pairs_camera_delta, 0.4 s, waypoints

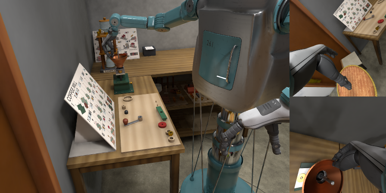R -215 -261 1336, 28 90 34, -85 6 53, 0, tips 16 41 124, 24 51 125, 6 52 124. L 249 124 491, 5 89 45, 99 1 -13, 96, tips 15 12 123, 21 -106 124, 4 -106 125. Base. Camera 588, -5 -89 -46

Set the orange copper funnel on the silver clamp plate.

R: position x=+0 y=+12 z=+7 rotation rx=+0.0 ry=+0.0 rz=-0.1 grip=+1 thumb thumb_x=+4 thumb_y=+27 thumb_z=-13 index index_x=-5 index_y=-14 index_z=-7 middle middle_x=-1 middle_y=-10 middle_z=-5 | L: position x=+0 y=+0 z=+0
